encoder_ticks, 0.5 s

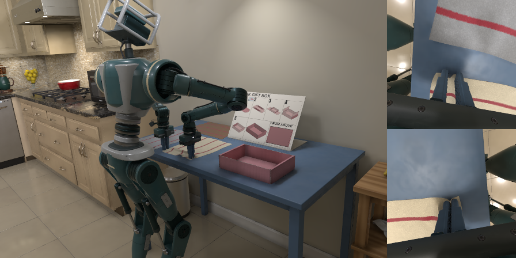R joints 69 35 -116 125 53 -72 11, 256 -112 814, 0 0 -100, -100 0 0, 3. L joints 74 31 -121 124 54 -68 14, 260 106 814, 1 0 -100, 100 -1 1, 14. Torso joints 455. Base. Camera -717 -1188 1374, 65 70 -28, 72 -69 -7
2838,2441,727,3472,2650,1232,2171,3,2889,2404,675,3464,2661,1271,2205,14,455,0,0,2048

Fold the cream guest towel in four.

2837,2441,726,3468,2649,1233,2169,6,2891,2408,677,3449,2665,1283,2188,2,454,0,0,2048
